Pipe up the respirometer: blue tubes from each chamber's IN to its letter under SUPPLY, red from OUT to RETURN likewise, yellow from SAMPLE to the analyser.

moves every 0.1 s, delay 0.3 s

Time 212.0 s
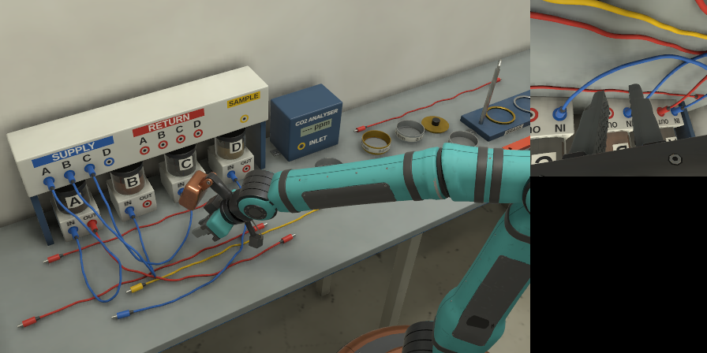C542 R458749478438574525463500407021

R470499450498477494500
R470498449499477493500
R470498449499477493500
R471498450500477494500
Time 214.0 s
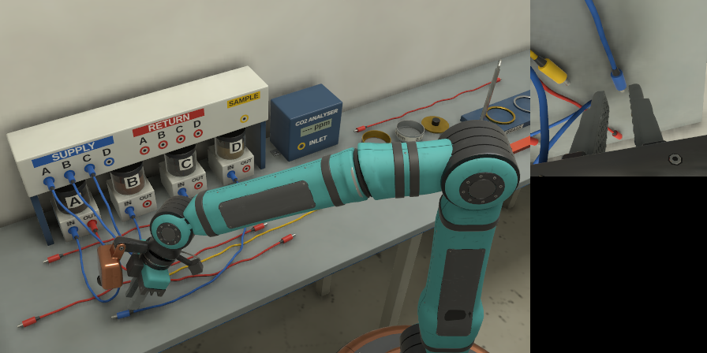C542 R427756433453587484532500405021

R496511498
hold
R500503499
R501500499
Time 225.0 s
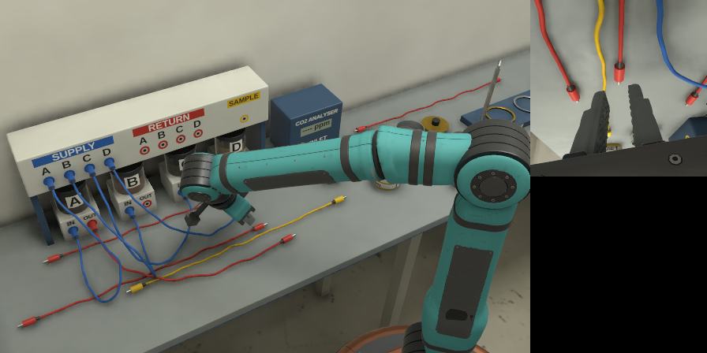C542 R488749490537586535431500573020

R510514508512500487500
R511516510514500485500
R511516510514501485500
R510516509513501486500
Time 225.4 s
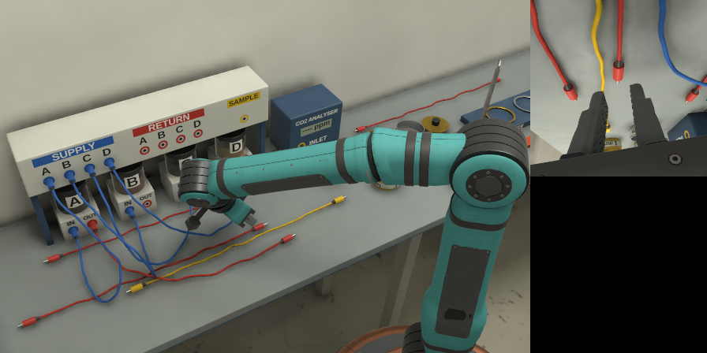C542 R489751491541582539431500573023

R510515508510500489500
R509514507508500492500
R505511508
R501509508
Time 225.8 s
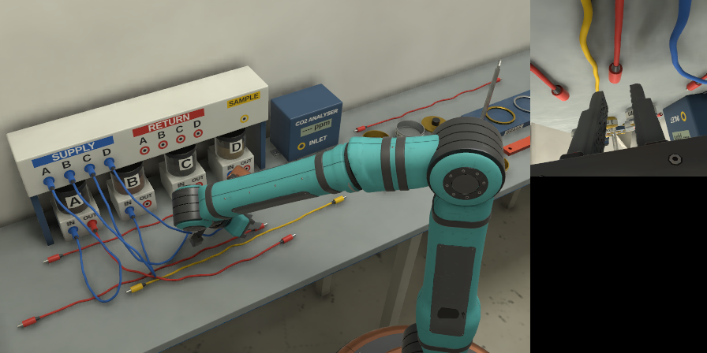C542 R492757494555567551432500573023

R498508507501500499500
R498508505
R499506503
hold
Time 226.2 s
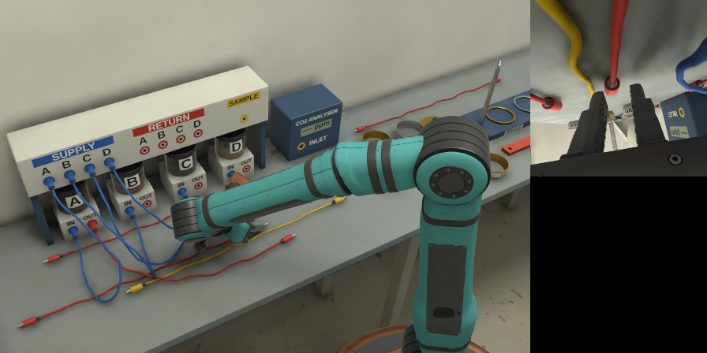C542 R493761497558561554432500573023

hold
R501499499500500500477
hold
hold
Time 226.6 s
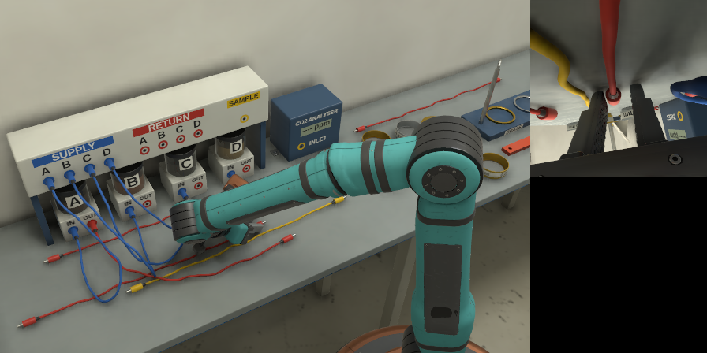C542 R493763498558560555432500573023

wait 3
R506486500
R512473501
R520457503500499501500
R524447505500497500500
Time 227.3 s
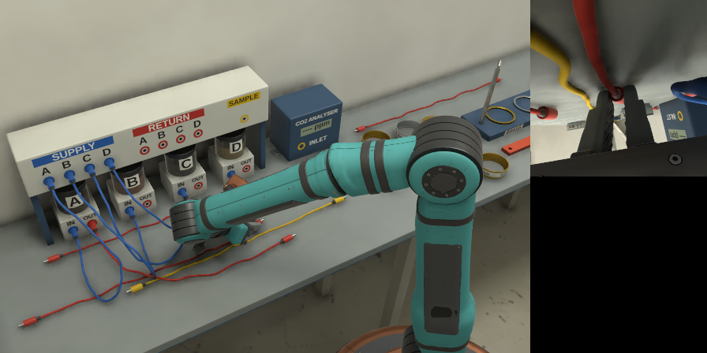C542 R493763498558560555432500573012

R526441509500495500500
R527438512500493500500
R529436515500492500500
R530435516501492500500
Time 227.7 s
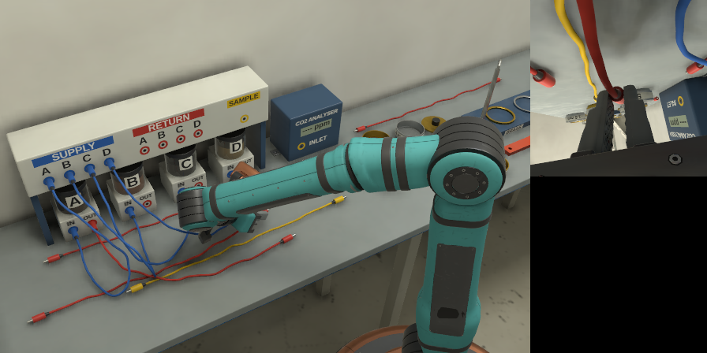C542 R498752499557561555431500572012

R529435516501492500500
R529436516501492500500
R529436516501492500500
R529435516501491500500
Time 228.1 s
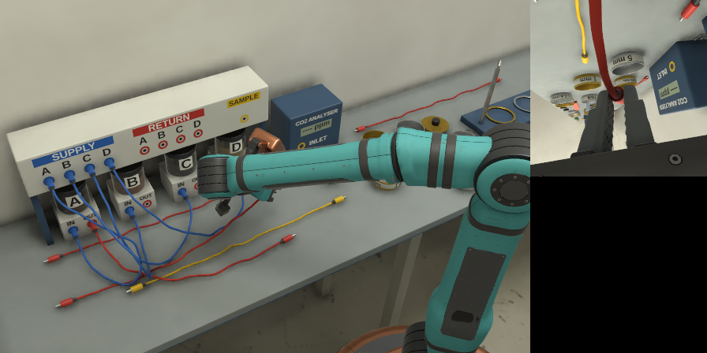C542 R507730504552561559425500566012

R529435516501491500500
R529435515501491499500
R529436516501492499500
R529436516501492500500
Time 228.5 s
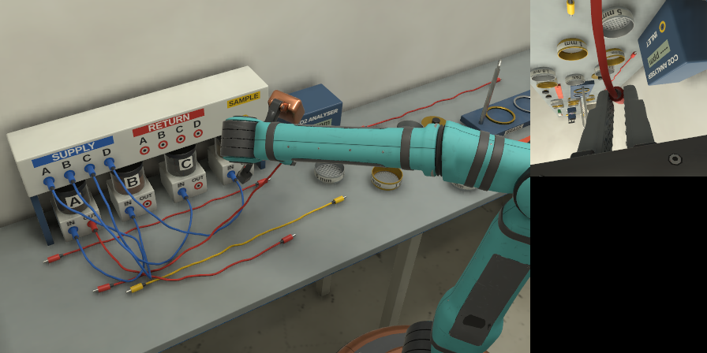C542 R516709510546561564419500559012

R529436516500492500500
R529436515500492500500
R528435515501491500500
R528436515501491500500
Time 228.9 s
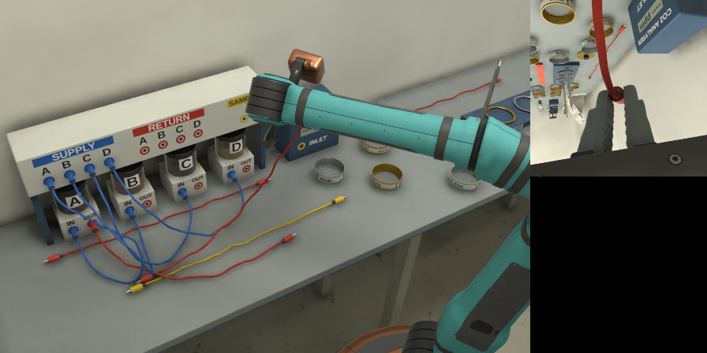C542 R525687516540561569413500550012

R528435515501492500500
R529436515501492500500
R528436515501492500500
R528436515501491500500
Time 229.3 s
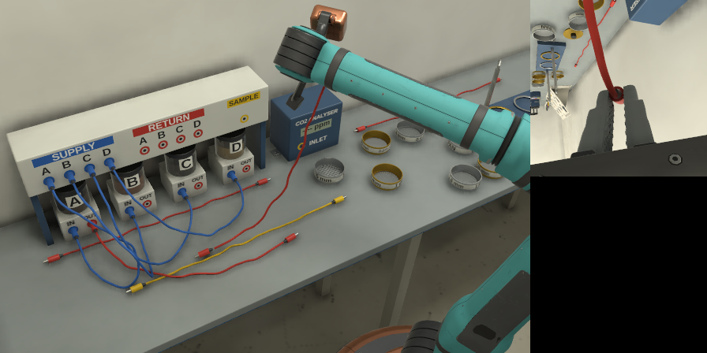C542 R535666521533561572409500541012

R527436513501490500500
R523442508501489500500
R507473492501489500500
R488508477501489500500
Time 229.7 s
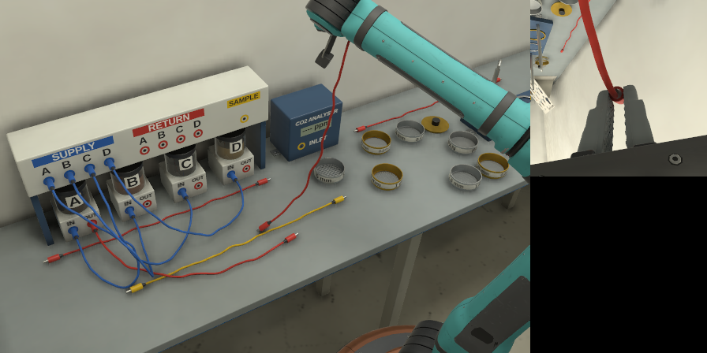C542 R544644527525561575405500532012

R475537466501491500500
R470549464500493500500
R467553464500494500500
R465554465499494500500
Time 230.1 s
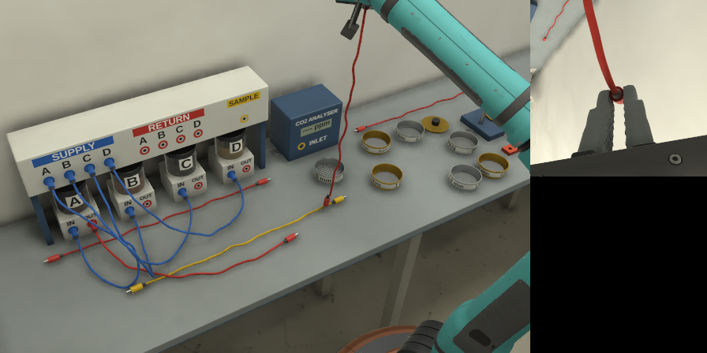C542 R548633527516561578402500520011

R461553467499493500500
R458552469499492501500
R453549473499491501500
R448546476499491500500
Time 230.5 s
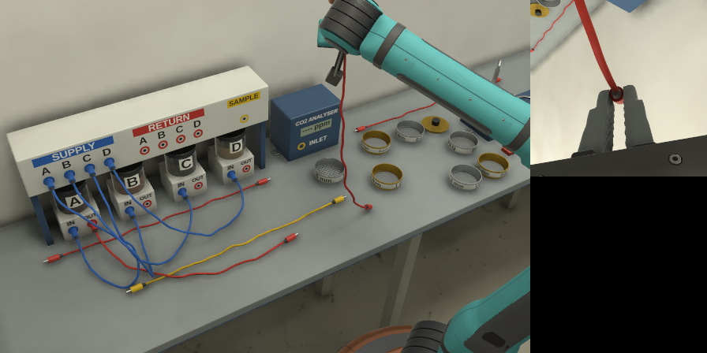C542 R537650515510560580401500512011

R443542480499490500500
R439539484499490500500
R436535488499489501500
R433532490500489501500
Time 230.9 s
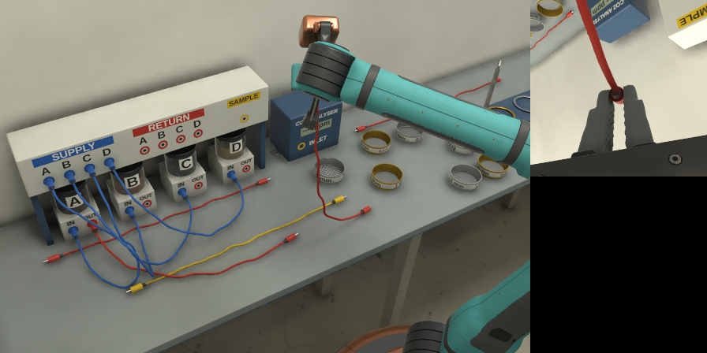C542 R522666505502560580400500502011

R432529492500488500500
R431528493500488500500
R431527494500488500500
R432527495500488501500
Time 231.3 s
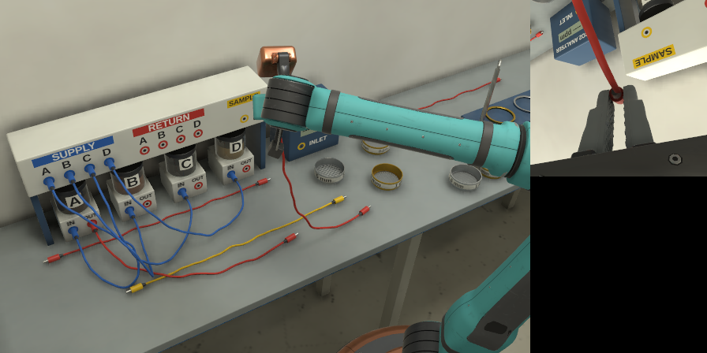C542 R501679501492560579400500490011

R432527495500488501500
R432527495499488501500
R432527494500488501500
R432527495500488500500
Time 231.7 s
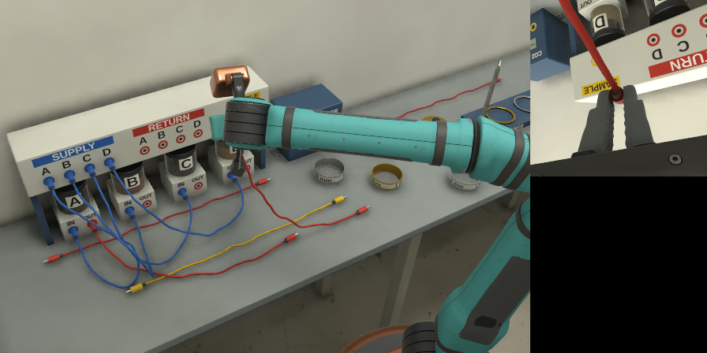C542 R478689499482560578403501477011

R433528495500488500500
R435530496500488500500
R445539497500490501500
R458550499500492501500
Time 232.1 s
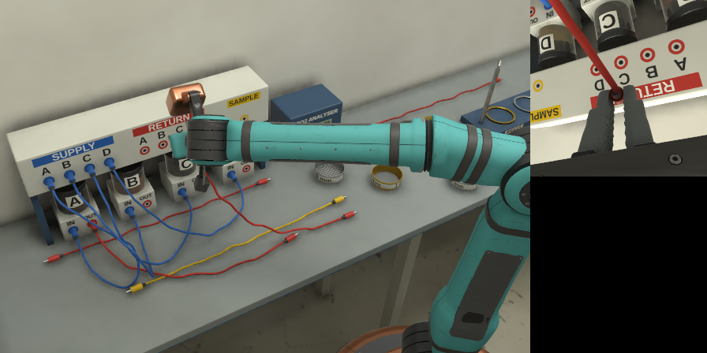C542 R455698497471560574407500464011

R475560501
R488566503
R496568504
R498567505
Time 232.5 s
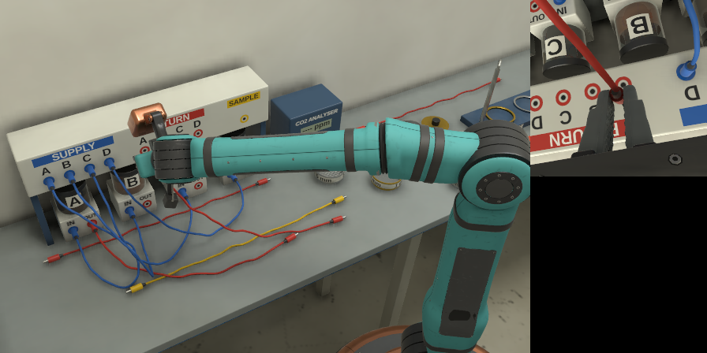C542 R435711496463560570412501453011

R498560505
R498551505
R498543506
R498537507
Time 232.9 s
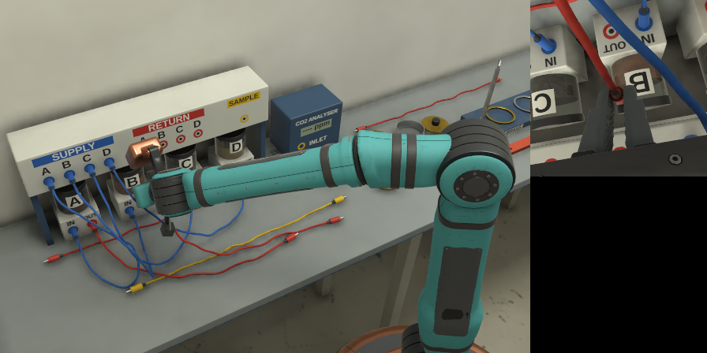C542 R431734497461560570413500451011

R497529508
R497520508
R498510506
R499504503
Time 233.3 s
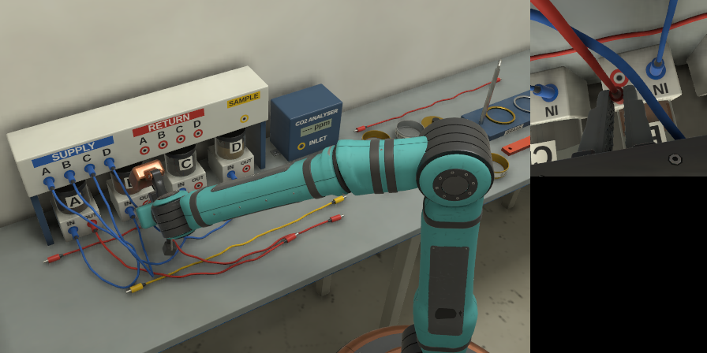C542 R430751499461560570413500451011

hold
hold
hold
R500498502
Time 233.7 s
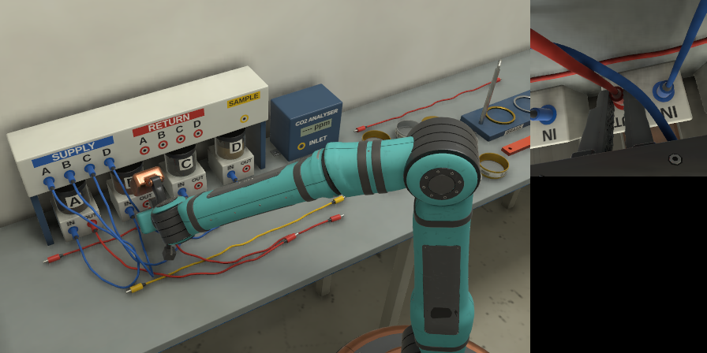C542 R429756502461561570413500451011

R498497504
R497497507
R496498508
R497498509
R497498508
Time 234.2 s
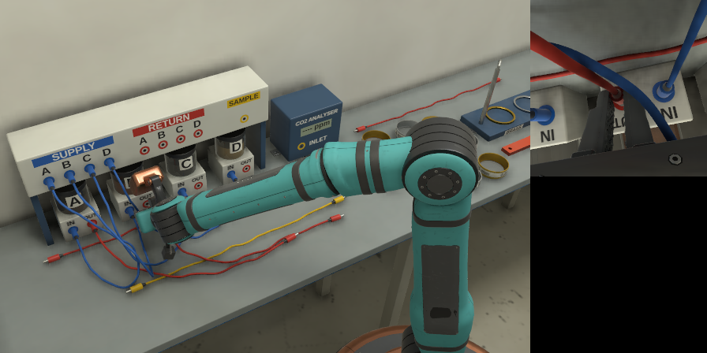C542 R428756502461561570413500451011

R498498506
R498499505501500501500
hold
R499499503
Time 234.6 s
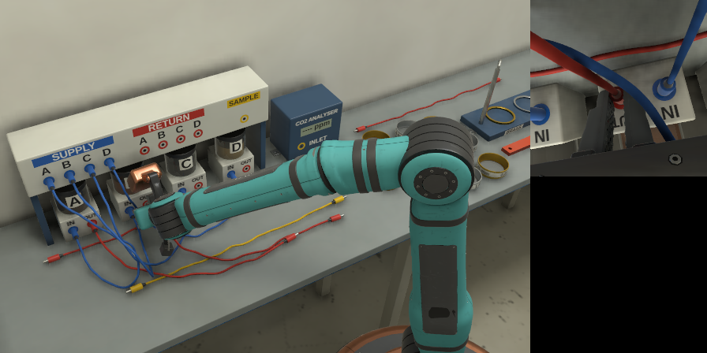C542 R427756504461561569413500451011

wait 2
R498499507
R497499511502500501500
R496499514
R495499515503500502500
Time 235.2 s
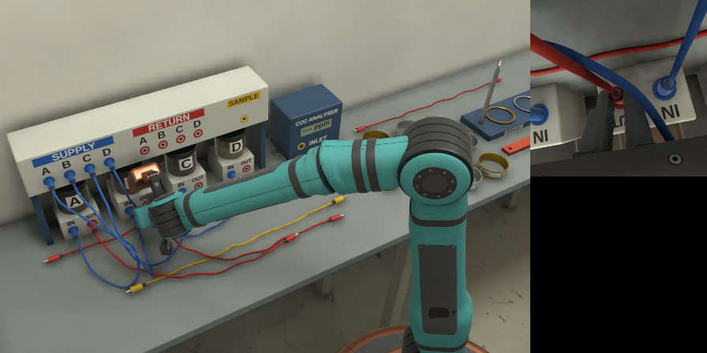C542 R427756505461561569413500451011

R495500515
hold
hold
R497500511503501501500
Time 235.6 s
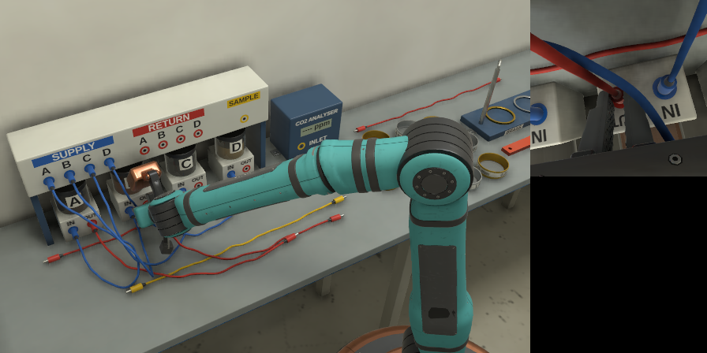C542 R426756505461561569413500450011

hold
hold
hold
R499499505501501500500
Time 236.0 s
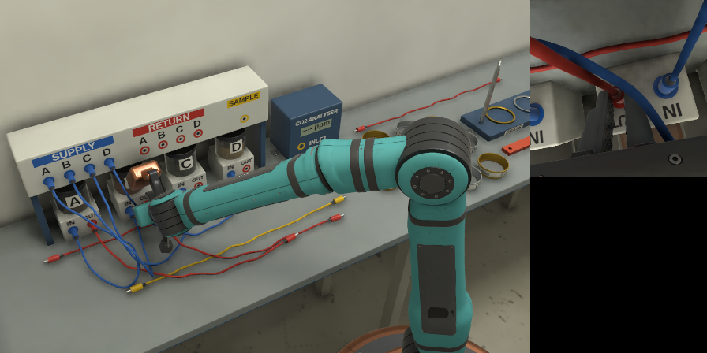C542 R426756507460560569413499450012

R500499501500501500500
R502499498
R503499497
hold
R503499498500501499500
hold
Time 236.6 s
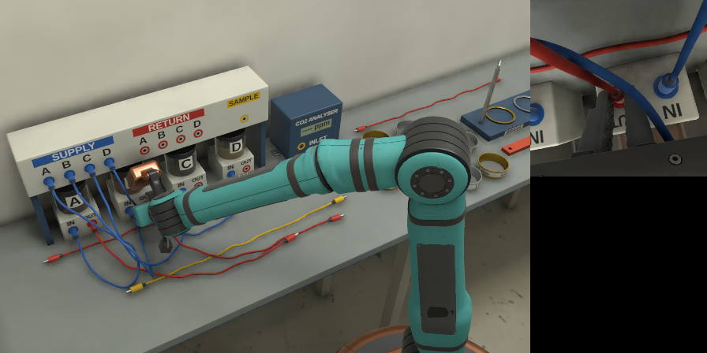C542 R426756507460560569413499450012

hold
hold
R503499498500501500510
R502499498500501500509
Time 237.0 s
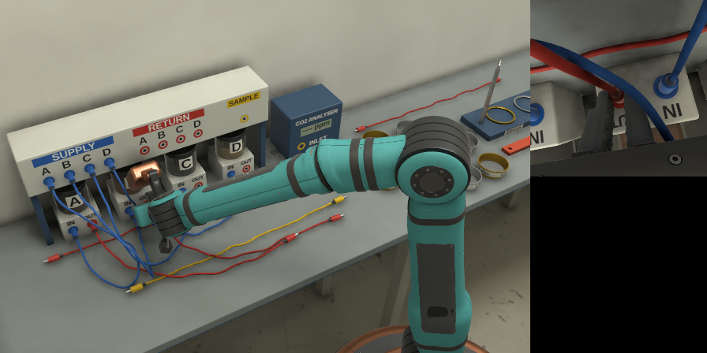C542 R426756507460560570413499451012

hold
R502497497
R505489492
R510477485
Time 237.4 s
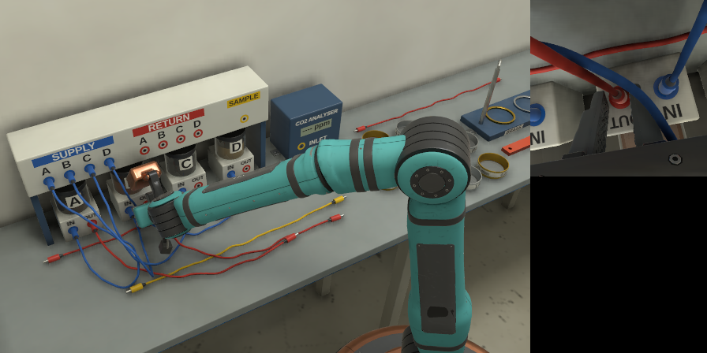C542 R426756506461560570413499451021

R512466480
R513459479
R511451482
R508442485
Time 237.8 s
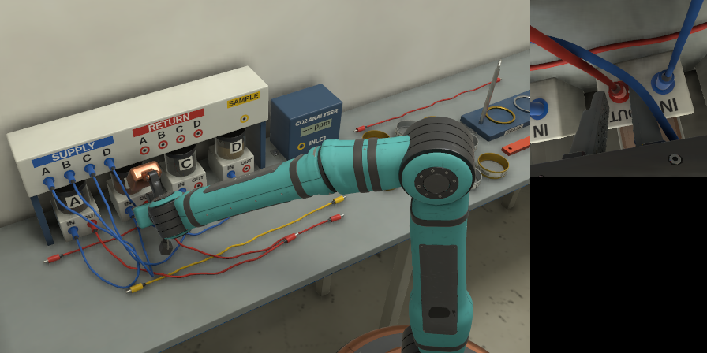C542 R427753504461560570413500451021

R506434490
R506430493
R508430494499501499500
R513434495499504499500
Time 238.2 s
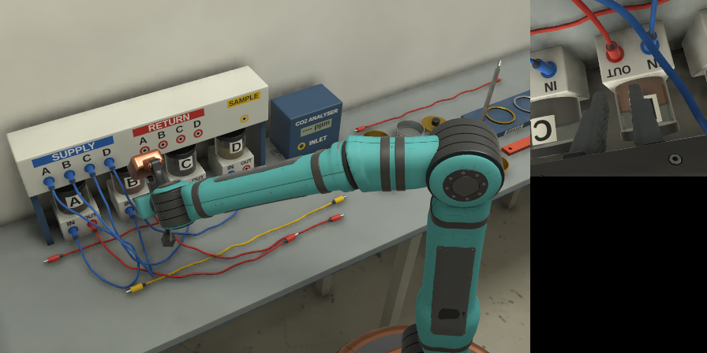C542 R431738498461560570413500451021

R525457497498510499500
R538483499496517499500
R548505501495521498500
R551516502495523498500
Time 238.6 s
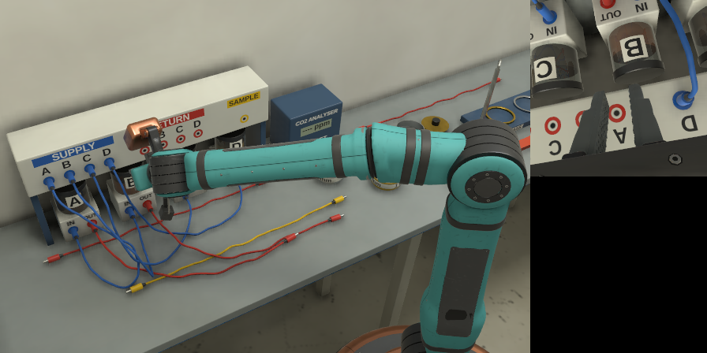C542 R433715496462561570412500453021

R552519503495524498500
R553520502495524499500
R553521502494525499500
R553521502494525500500
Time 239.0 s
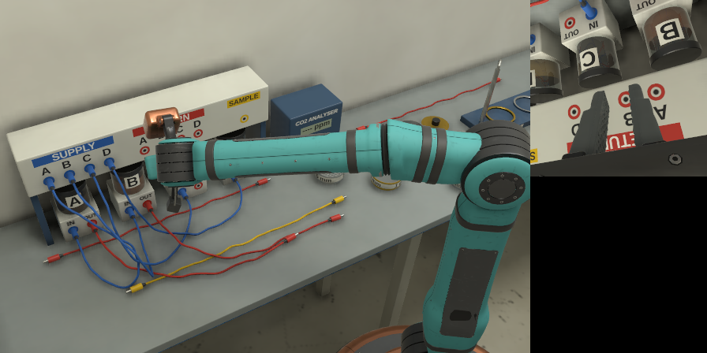C542 R447713496479565573404500472021

R553521502494525500500
R553520502494524500500
R554521502494524501500
R553521502494524501500
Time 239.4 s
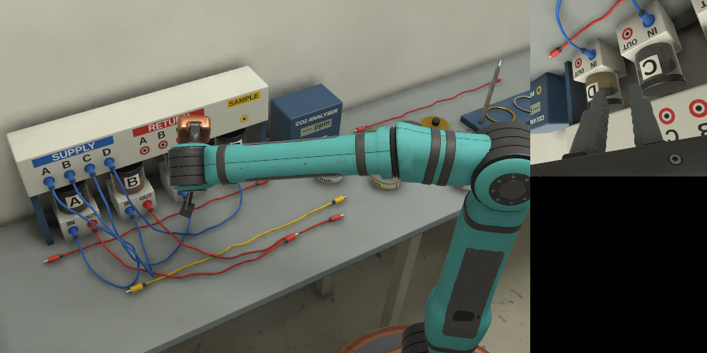C542 R464720497500570571400499500021

R553521502495524501500
R553521501495524502500
R553521501495524502500
R553520501495524503500
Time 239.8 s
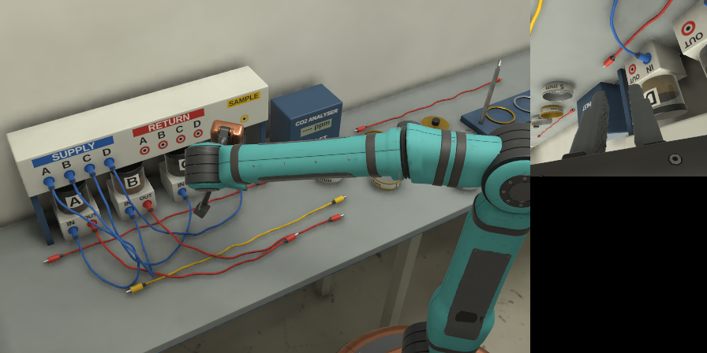C542 R482727498518575564404499528021

R553520501495524503500
R553520501495524503500
R552520500495524503500
R551520500496524504500
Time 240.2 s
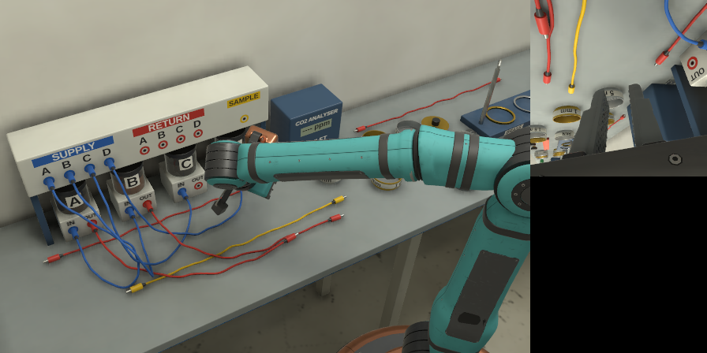C542 R499735499532579552415499553021

R551519500497523504500
R549519500497522504500
R541516500497519503500
R531512499498515503500
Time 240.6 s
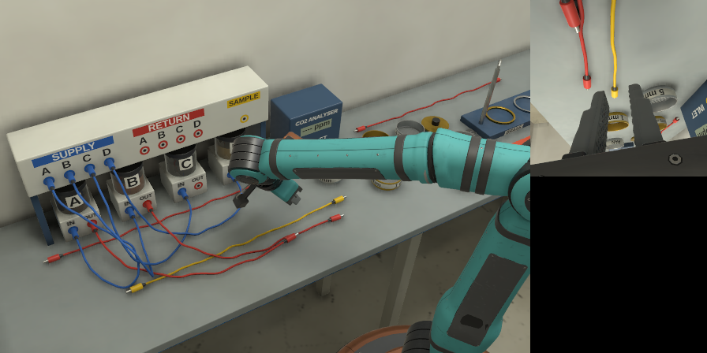C542 R517742499541583537433500574021

R518507499
R509502499
hold
hold
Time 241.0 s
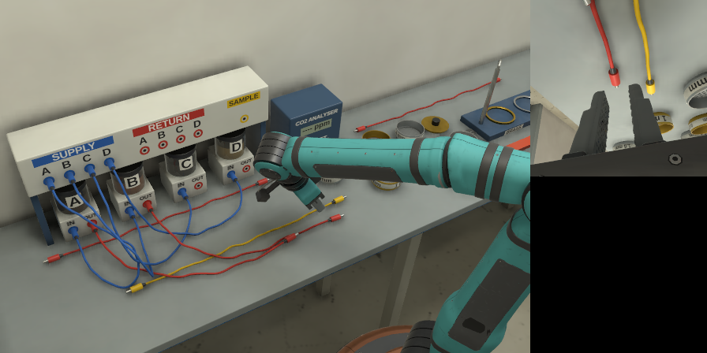C542 R531748500544586524452500588021

hold
hold
hold
R500499500
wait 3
R509510503500501500500
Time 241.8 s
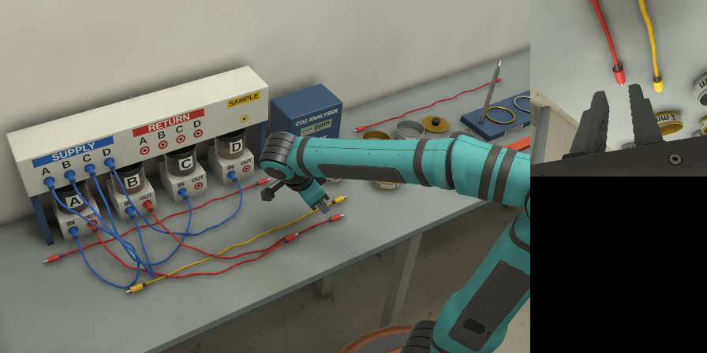C542 R533749500545587523455500589021

R516521506500502500500
R521528508500503500500
R520527508
R516523507
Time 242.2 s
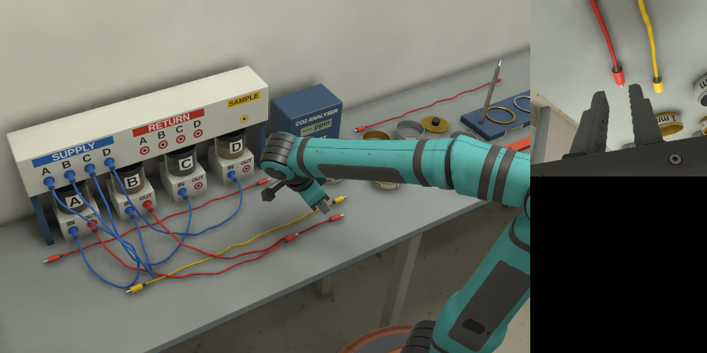C542 R534750501545587522456500590021

R512519505500501500500
R508515503
R505512501
R503507500
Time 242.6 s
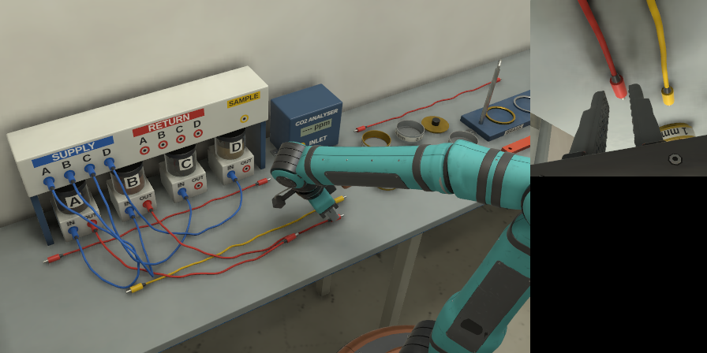C542 R540760503545587521458500591021

hold
hold
R501500499500500500479
hold
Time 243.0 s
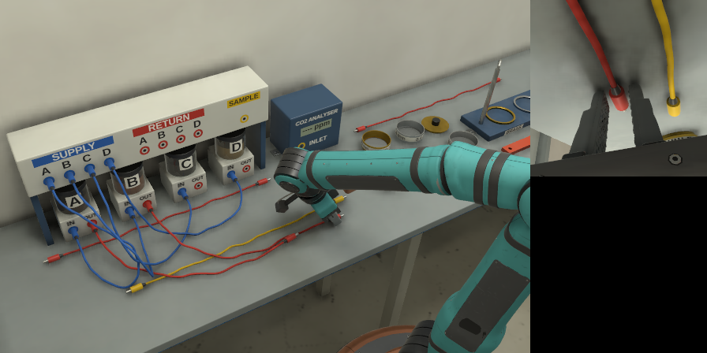C542 R542764504546587521458500591021

hold
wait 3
R499486499500499500500
R497471500500497500500
R489456500500492500500
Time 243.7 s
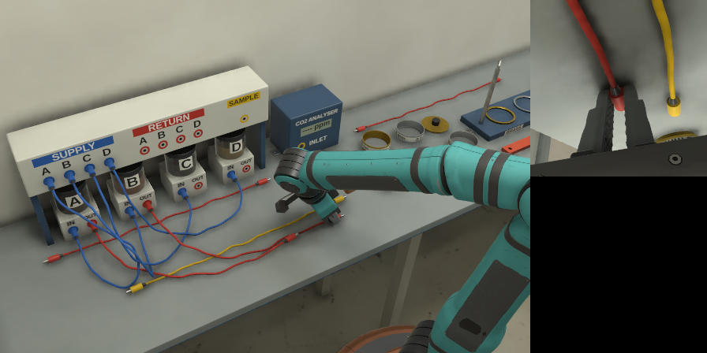C542 R542764504545587521458500591012

R482449499500487500500
R473449499500481500500
R468453499500478500500
R463458499500476500500
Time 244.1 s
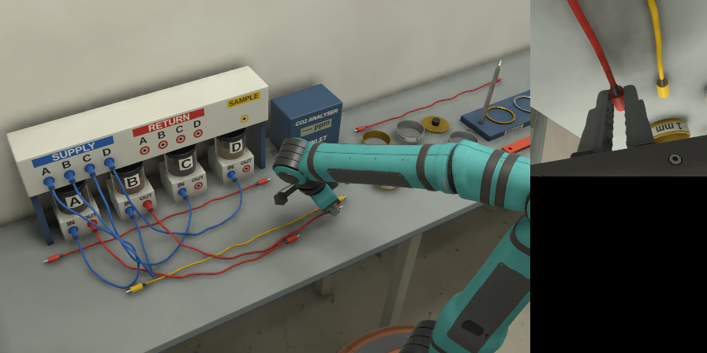C542 R540754504544587523453500588012

R461462499500476500500
R459465498500476501500
R458468498500476501500
R456471498500476501500
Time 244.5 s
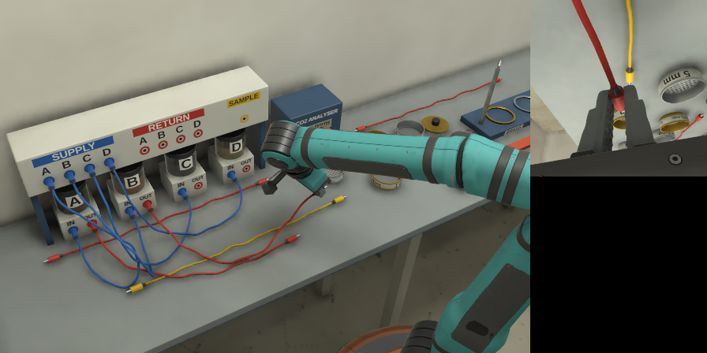C542 R529739504537586533432501574012

R453474498500475500500
R451477498500475500500
R450479497500476501500
R448482497500476501500
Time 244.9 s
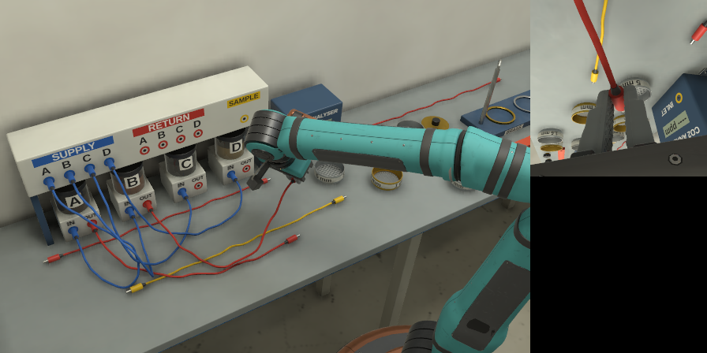C542 R514728503526587542414501552012

R447484496500476501500
R445486497500475501500
R445486497500475501500
R445486497500476501500
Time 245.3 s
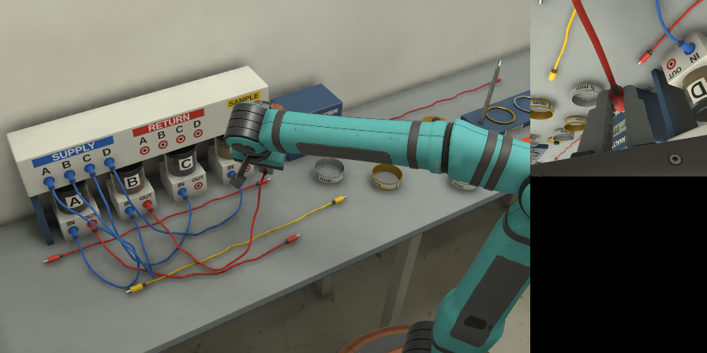C542 R497721502513587548403501525012

R446486496500476501500
R446486496500476501500
R446485496500475501500
R446484496500476501500
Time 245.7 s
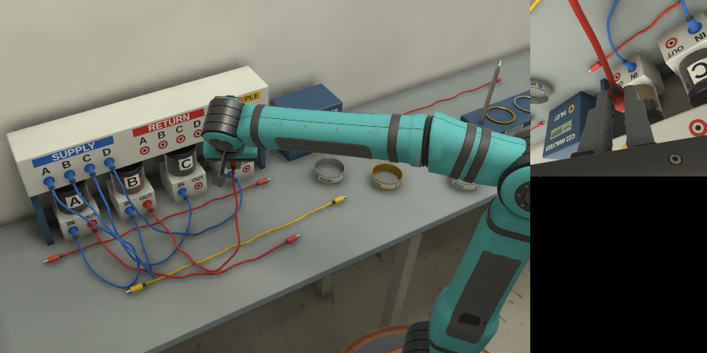C542 R478717501499587550400501497012

R449484498500477501500
R455489503500480501500
R462496510500485501500
R471506517500490501500
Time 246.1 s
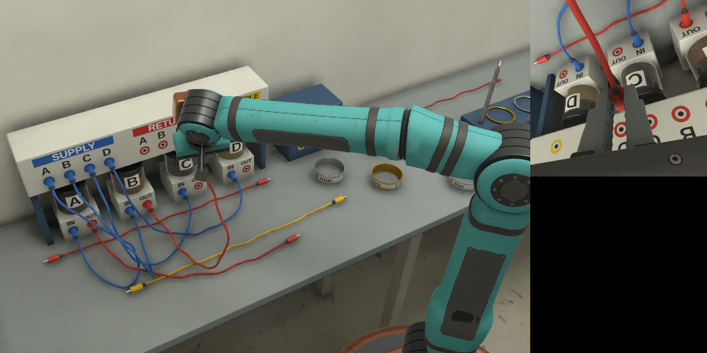C542 R459712500485587547405501468012

R479512521
R485513520
R491510517
R495506511
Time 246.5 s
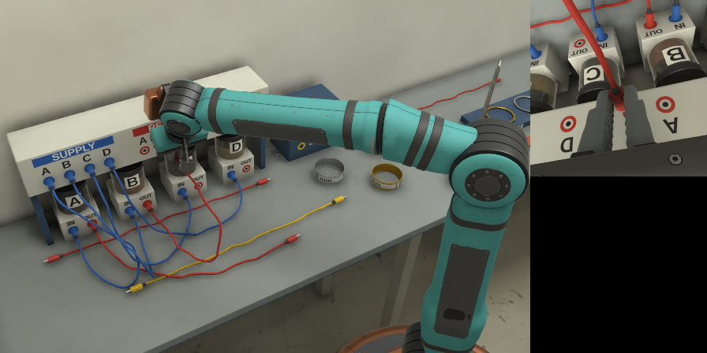C542 R446712503477587544412500453012

hold
hold
hold
hold
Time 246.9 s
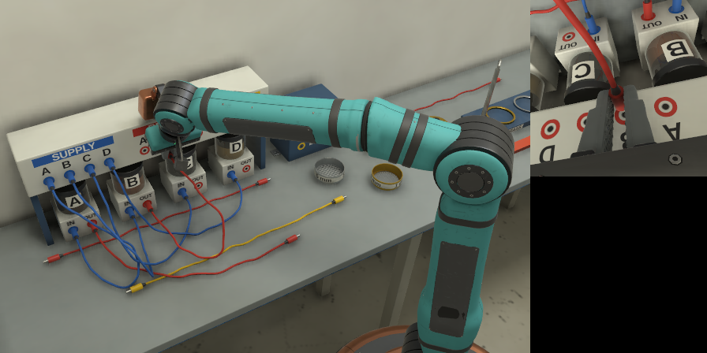C542 R442716509476587544412500452012

hold
hold
R502498499
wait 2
R500498502500499500500
R499498505
R498498508
R497498508
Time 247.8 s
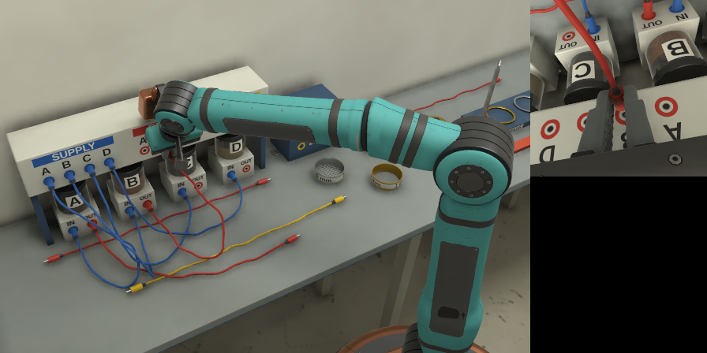C542 R442716509476587544412500452012

R497498508
R497498508
R498498506
R499498505501500501500
